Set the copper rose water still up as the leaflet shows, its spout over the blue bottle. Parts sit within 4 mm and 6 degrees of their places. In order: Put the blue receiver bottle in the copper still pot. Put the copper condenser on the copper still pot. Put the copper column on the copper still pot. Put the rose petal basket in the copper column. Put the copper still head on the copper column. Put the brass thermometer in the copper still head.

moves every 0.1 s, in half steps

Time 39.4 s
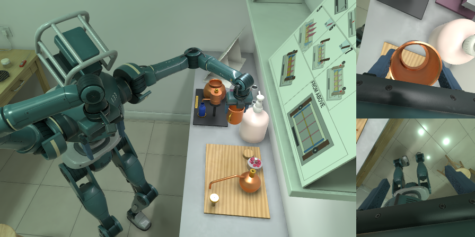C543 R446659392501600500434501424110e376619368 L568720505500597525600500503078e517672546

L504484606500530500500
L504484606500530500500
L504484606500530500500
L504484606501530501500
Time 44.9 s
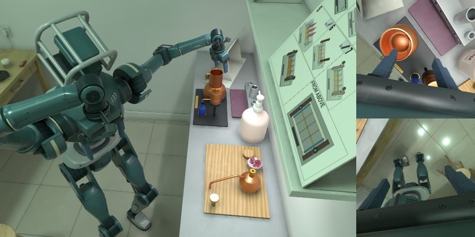C543 R446659392501600500434501424110e376619368 L561714584522597514555500416065e478688577

L525520397e525496491
L525528397e526494490
L525530397e533492486
L527530395
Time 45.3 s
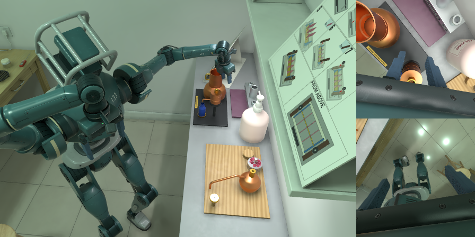C543 R446659392501600500435501424110e376619368 L567719562522596515554500416040e484687575

L528530397
L527530398
L524530398
L524530398
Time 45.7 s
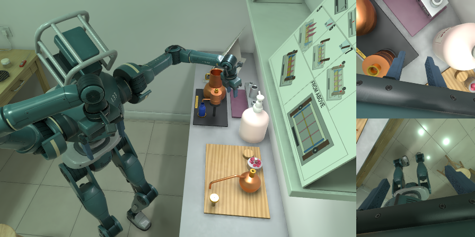C543 R446659392501600500434501424110e376619368 L572726540522597514554500416040e493682570

L527530398500502500500
L527530398
L525530397
L525530397
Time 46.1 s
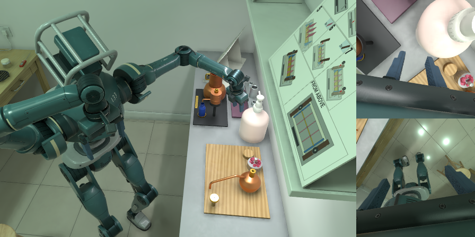C543 R446659392501600500434501424110e376619368 L577733518522597515554501416040e506678560

L527528398
L527528398499502499500
L527530398e551486422
L527530398e548488416
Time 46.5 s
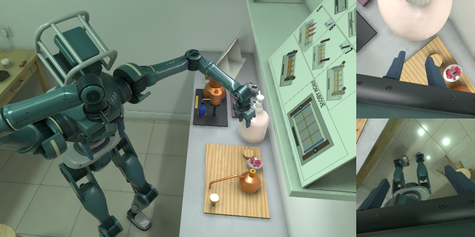C543 R446659392501600500434501424110e376619368 L583739496522597514553500415040e518675545

L527528398e545490409
L527530398e538502407
L527530398e532508401
L525530399
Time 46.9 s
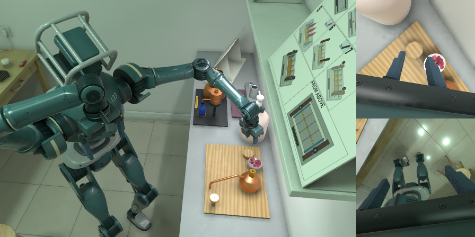C543 R446659392501600500434501424110e376619368 L588746474522597514553500415040e526675525

L523530412
L519528429
L514526450
L508522466
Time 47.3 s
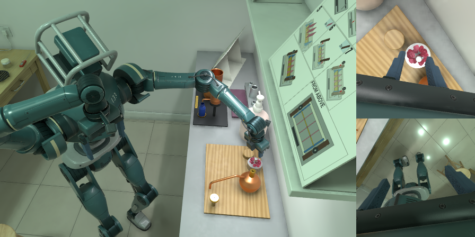C543 R446659392501600500434501424110e376619368 L591751461522597514553500415040e529679507

L504514483
L502506496500502500500
hold
hold
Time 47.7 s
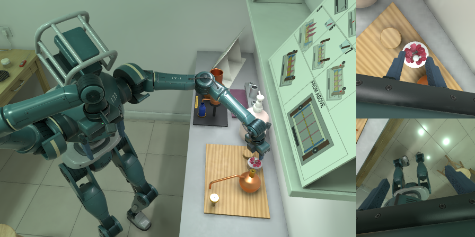C543 R446659392501600500434501424110e376619368 L592753459522597513552500415040e529680504

L499512499
L500524497
L500534497
L500534497
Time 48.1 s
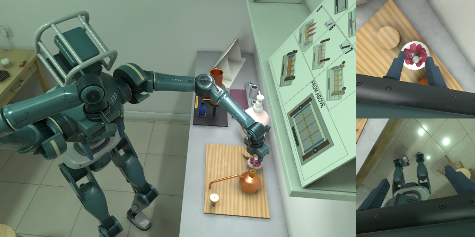C543 R446659392501600500434501424110e376619368 L592758459522597513552500415040e528682503

L501528499
L500520500
L500510500
hold
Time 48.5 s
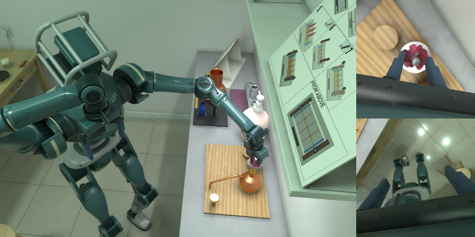C543 R446659392501600500434501424110e376619368 L592762459522597513552500415040e528685502

hold
L500500500500500500460
hold
hold
hold
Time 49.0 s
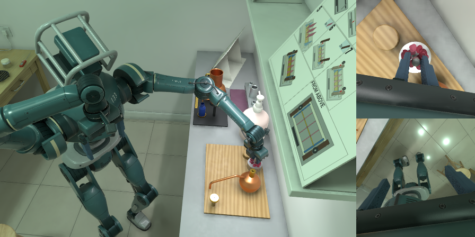C543 R446659392501600500434501424110e376619368 L592762459522597513552500415021e528685502

hold
hold
hold
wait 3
L500478500
